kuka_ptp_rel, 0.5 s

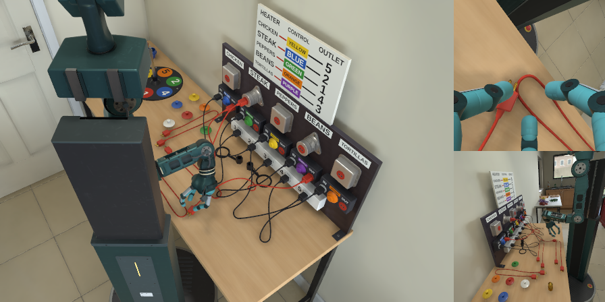R joints 65 -10 108 -32 -103 -138, 98 -160 82, -19 48 -85, 56 77 31, 39, tips 0 -28 152, 24 14 152, -24 14 153. Torso joints 805. Base. Camera -758 -289 1308, 68 -1 -73, 0 -100 1

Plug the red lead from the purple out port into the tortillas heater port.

PTP_REL {A1 -14.57, A2 6.21, A3 -16.44, A4 -7.97, A5 1.48, A6 -12.74}
GRIP(39.5)
